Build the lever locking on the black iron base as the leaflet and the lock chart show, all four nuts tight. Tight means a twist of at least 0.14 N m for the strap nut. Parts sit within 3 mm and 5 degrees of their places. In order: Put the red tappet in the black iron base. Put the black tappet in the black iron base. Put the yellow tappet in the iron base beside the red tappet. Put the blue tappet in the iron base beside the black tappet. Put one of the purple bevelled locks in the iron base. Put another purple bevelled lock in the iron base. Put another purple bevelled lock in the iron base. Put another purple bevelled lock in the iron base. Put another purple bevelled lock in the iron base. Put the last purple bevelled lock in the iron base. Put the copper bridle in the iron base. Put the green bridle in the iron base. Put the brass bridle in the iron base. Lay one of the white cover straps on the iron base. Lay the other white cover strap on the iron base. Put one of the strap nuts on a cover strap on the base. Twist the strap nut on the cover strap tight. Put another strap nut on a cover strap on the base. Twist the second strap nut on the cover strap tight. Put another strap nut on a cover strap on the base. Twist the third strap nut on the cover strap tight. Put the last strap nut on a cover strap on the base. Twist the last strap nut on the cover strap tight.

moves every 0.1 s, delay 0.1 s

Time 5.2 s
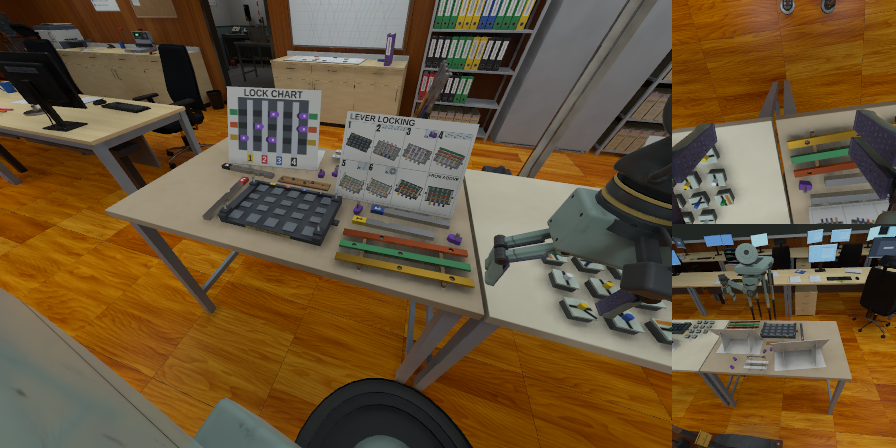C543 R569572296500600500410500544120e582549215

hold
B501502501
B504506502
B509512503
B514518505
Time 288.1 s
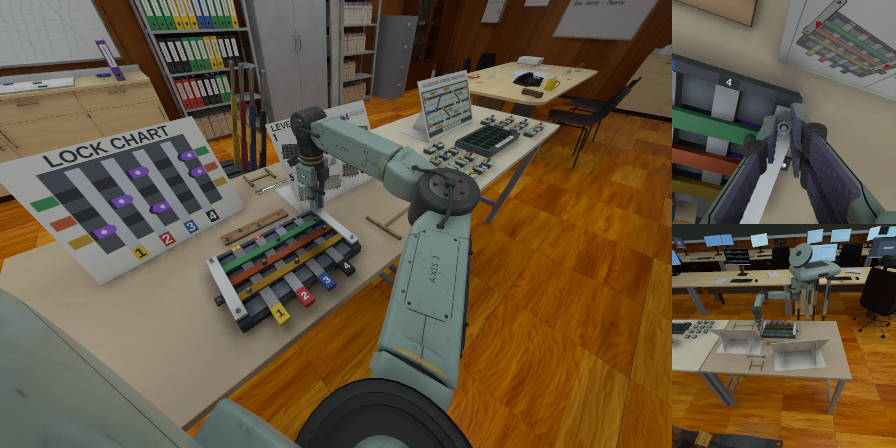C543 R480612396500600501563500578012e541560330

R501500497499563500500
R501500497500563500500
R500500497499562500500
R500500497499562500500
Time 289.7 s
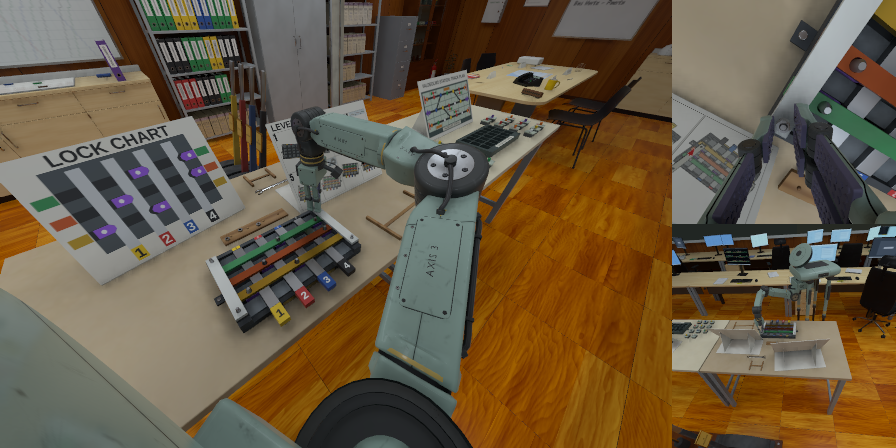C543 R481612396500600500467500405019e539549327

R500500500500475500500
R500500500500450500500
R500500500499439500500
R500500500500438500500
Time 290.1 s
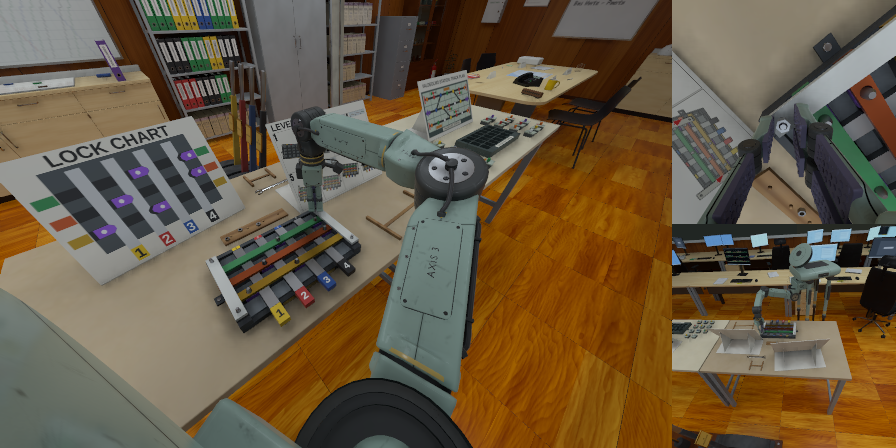C543 R481612396500600500512500401019e540551328

R499500500500438500500
R500500500500439500500
R499501500500438500500
R500500500500439500500
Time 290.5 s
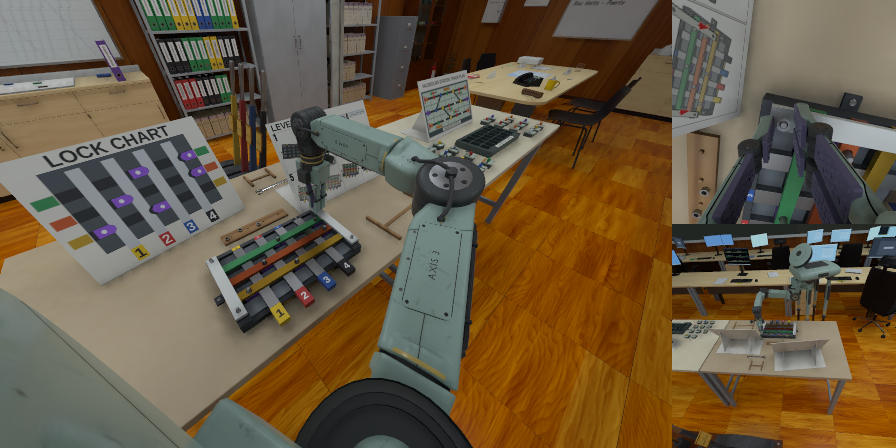C543 R481612396500600500585500448019e540555329

R500500500500438500500
R500500500500438500500
R500501499500439500500
R500500500500438500500
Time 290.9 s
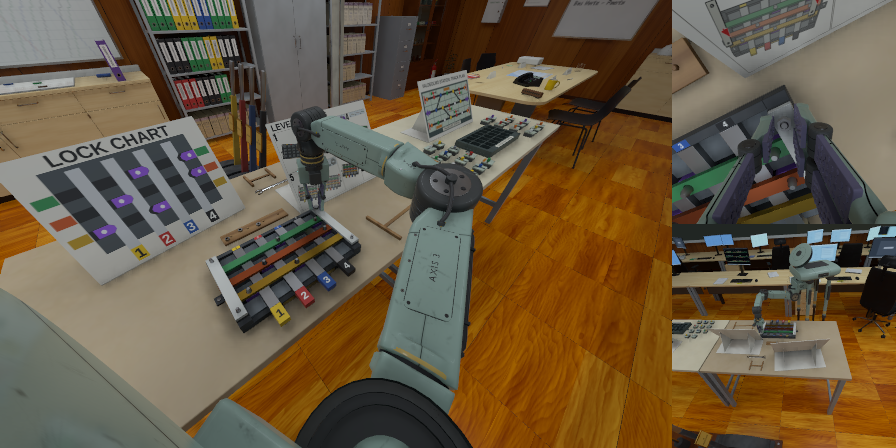C543 R481612396500600500594500534019e541559329

R500500500500438500500
R500500500500437500500
R500500500500438500500
R501500500500438500500
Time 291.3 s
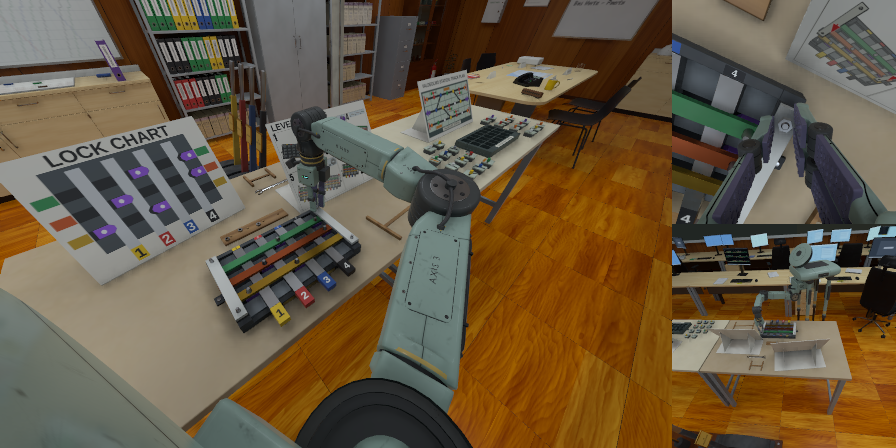C543 R481612396500600500532500595019e541561330

R500500500500439500500
R500500500500439499500
R500500500500438499500
R500500500500437500500
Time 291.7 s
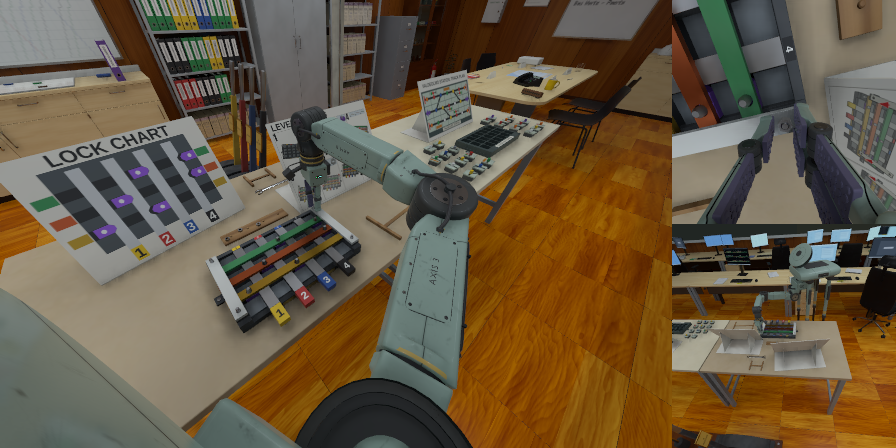C543 R481612396501600500446500584019e541563330

R500500500499438500500
R500500500500438500500
R500500500500438500500
R501501500500443500481
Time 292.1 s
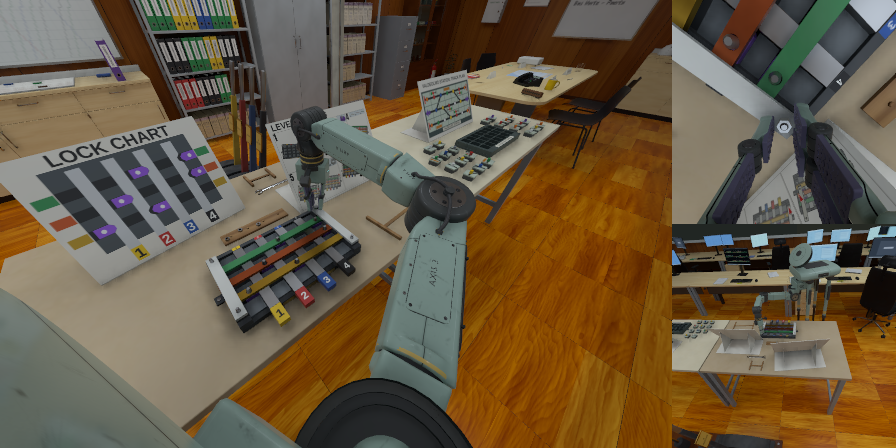C543 R481612396500600500401500510019e541565331

R500500500500463500500
R500500500500485500500
hold
hold
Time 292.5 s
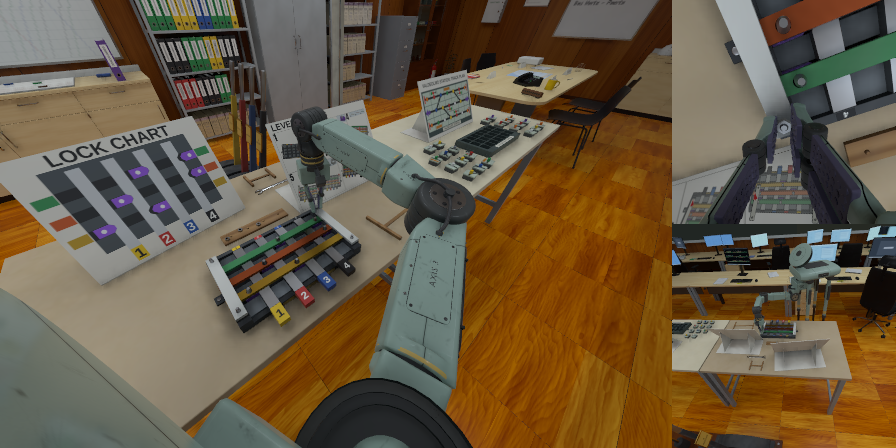C543 R481612396500600500406500467013e542566331

hold
hold
hold
R500500500500504500500
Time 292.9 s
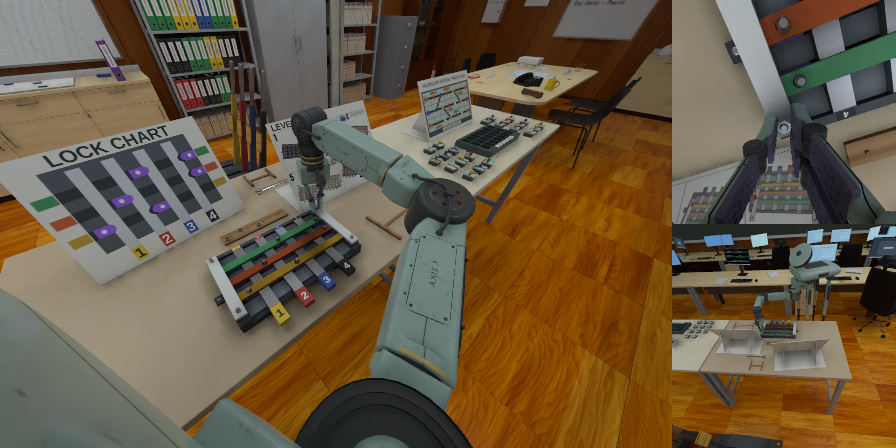C543 R481612396500600500406500467012e542566331

R500500500500525500500
R500500500500547500500e499500501
R500500500500559500500
R500500500500562500500
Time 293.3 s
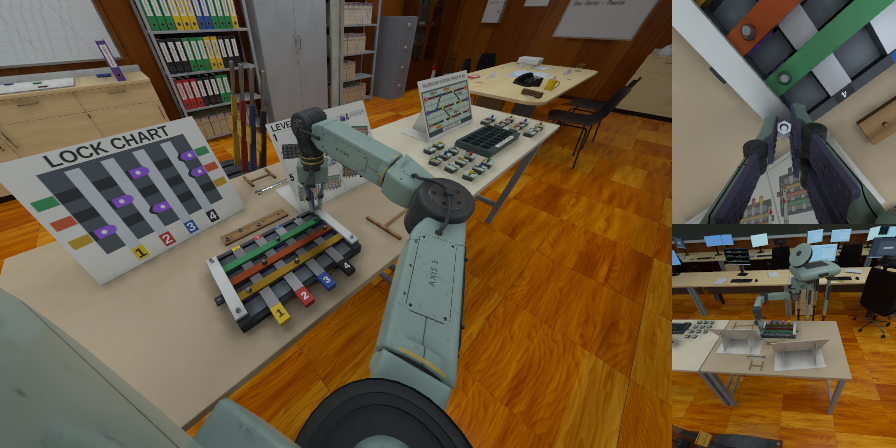C543 R481612396500600500401500511012e542566331

R501500500500562500500
R501500500500562500500
R501500500500561500500
R501500500500562500500
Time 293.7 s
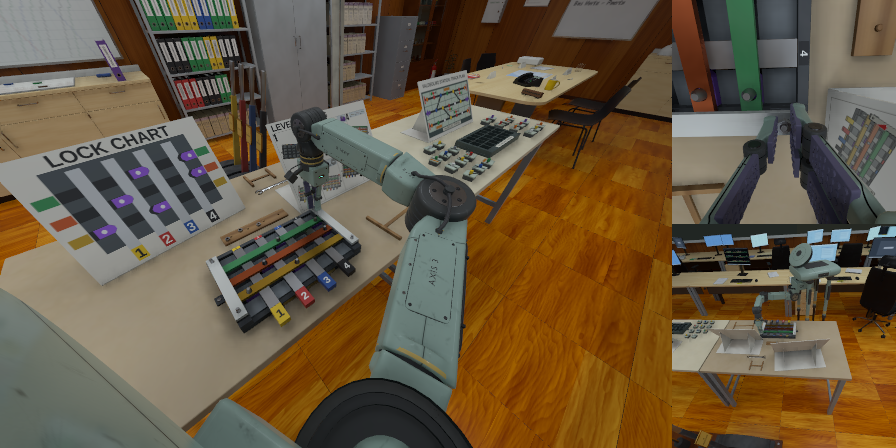C543 R480612396500600500448500585012e541565331

R501500499500561500500
R501500499500561499500
R501500499500562499500
R501500499500561499500e500497499
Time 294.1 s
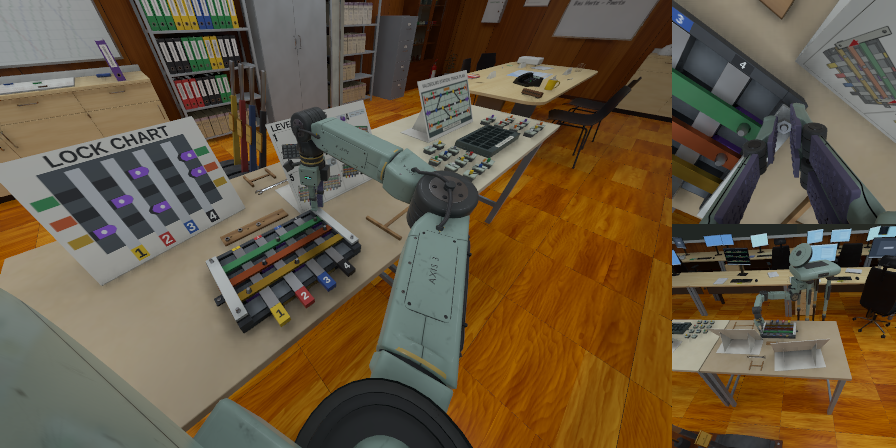C543 R480612396500600500533500594012e541562330

R501500499500562500500
R501500498500561500500
R501500498500562500500
R500500498499561500500
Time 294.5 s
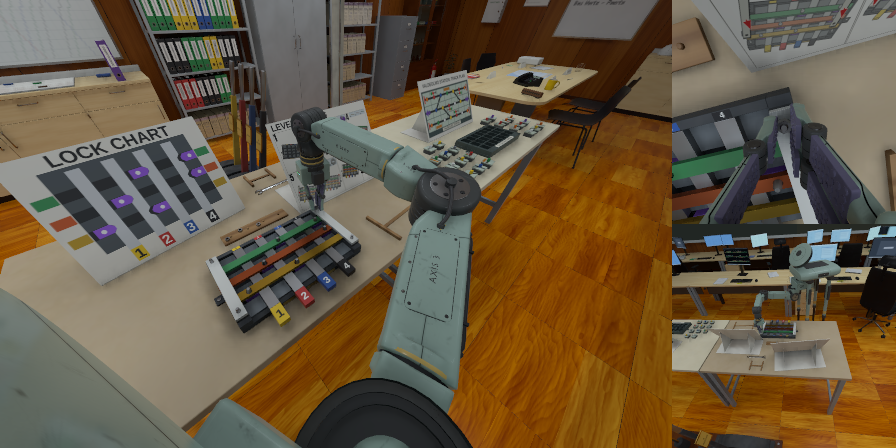C543 R480612397500600501595500532012e541560330

R500500498499561500500
R500500498499562500500
R500500498499561500500
R500500498499561500500
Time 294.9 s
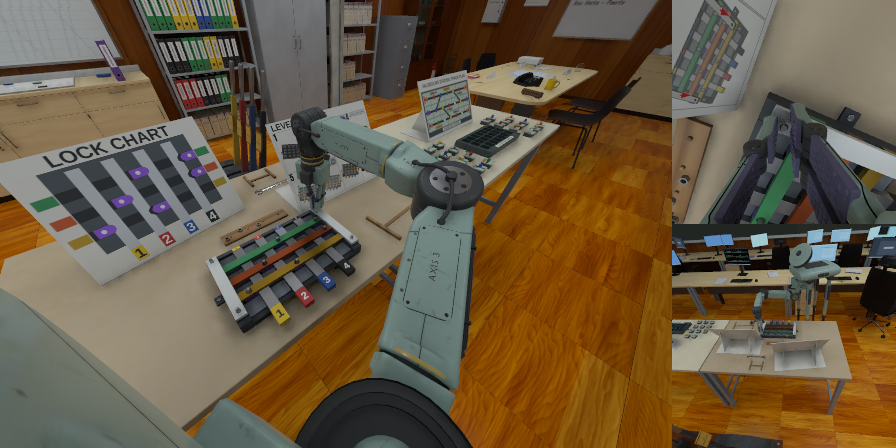C543 R481612397500600501584500446012e541557329

R500500499500561500500
R499500499500562500500
R499500499500562500500
R499500499500557500510
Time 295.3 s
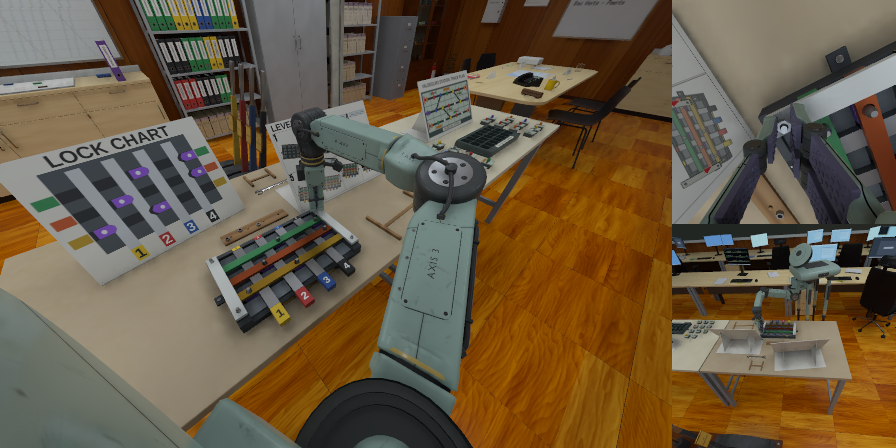C543 R481612396500600500510500401012e540553328

R499500500500536500507
R500500500500515500500
R501500500
R501499500500496500500
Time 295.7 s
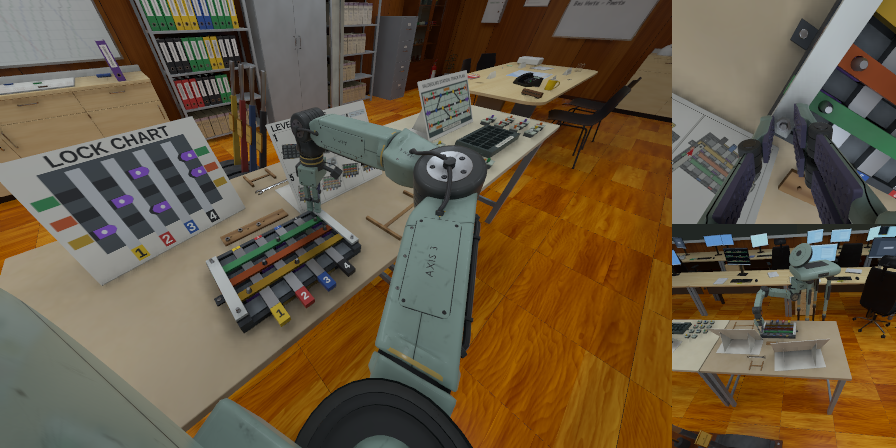C543 R481613396501600500467500406019e539550328

R500499500500475500500
R500500500500452500500
R500501500499441500500
R499501500499439500500
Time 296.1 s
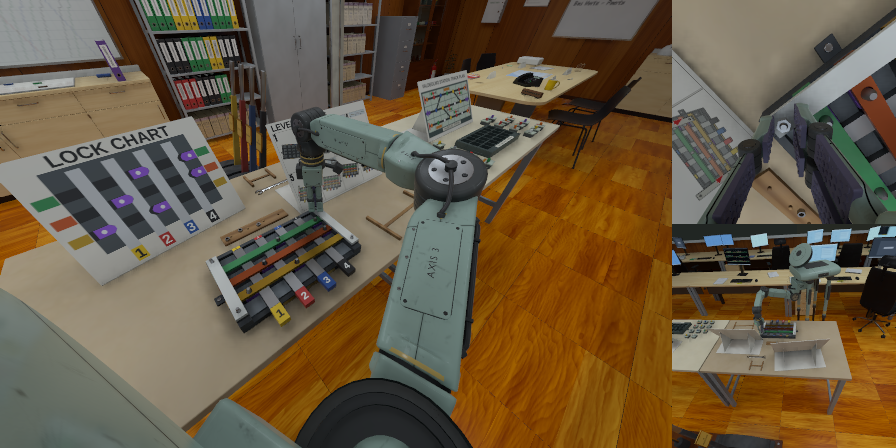C543 R481612396500600500513500401019e540552328

R499500500500438500500
R500500500500437500500
R500500500500439500500
R500500499500438500500
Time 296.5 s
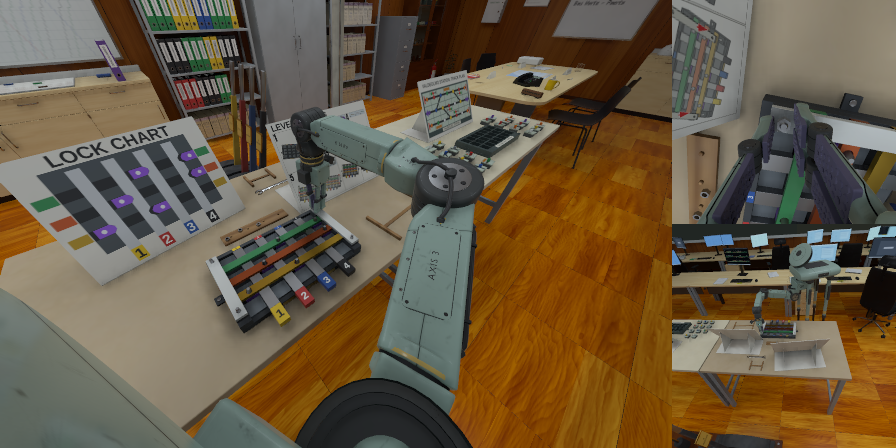C543 R481612396501600500585500447019e540556329

R500500500500437500500
R500500500500437500500
R500501500499439500500
R500500500500439500500
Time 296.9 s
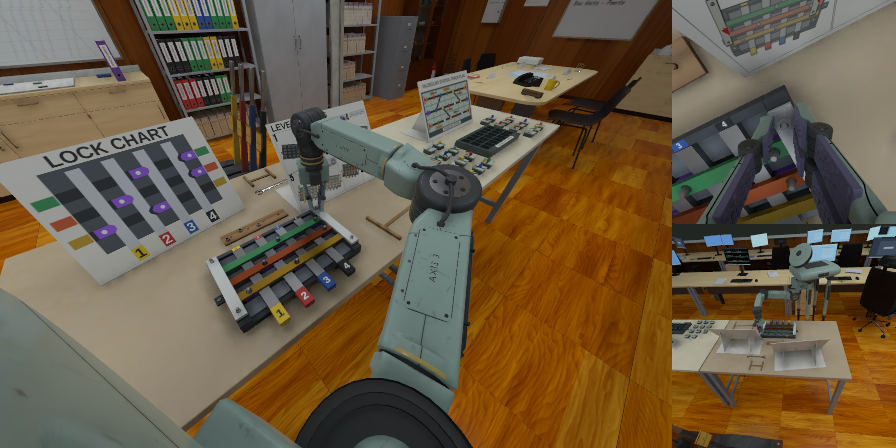C543 R481612396500600500594500535019e541559330

R500500500500439500500
R500500499500438500500
R500500499499438500500
R500500500500438500500
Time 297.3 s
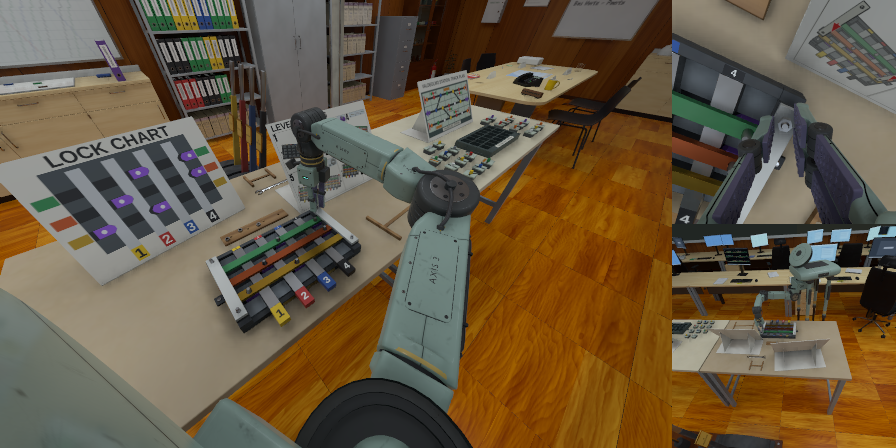C543 R481612396500600500532500595019e541562330

R500500501500438500500
R501500500500437500500
R500500500500438500500
R500500500500438500500
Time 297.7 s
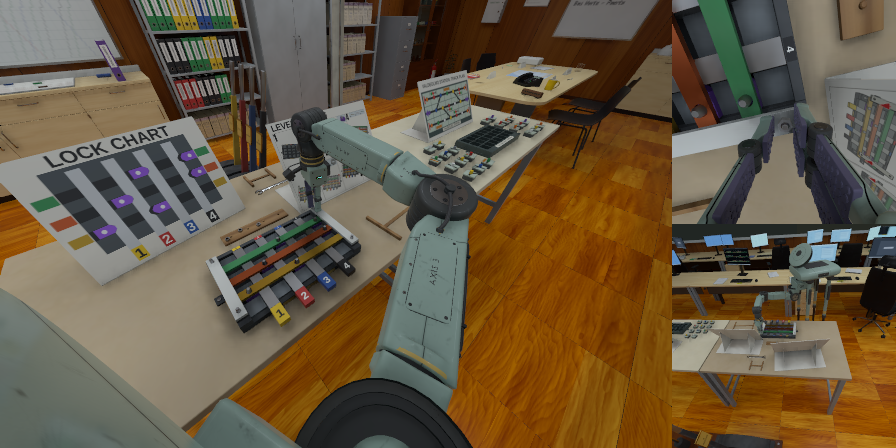C543 R481612396500600500446500584019e542564330

R500500500500438500500
R500500500500438500500
R500500500500439499500
R500500500500442499481e498506502
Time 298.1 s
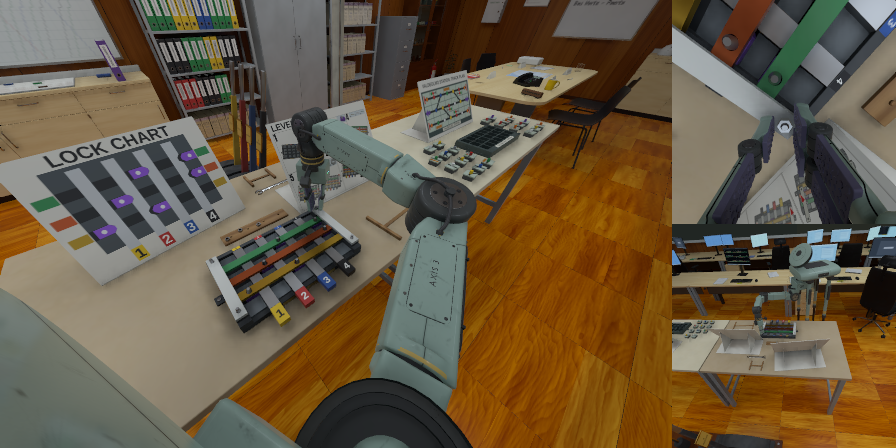C543 R481612396500600500400500510019e542566331

R500500500500464500500
R500500501500486500500
hold
R500500500500500500500
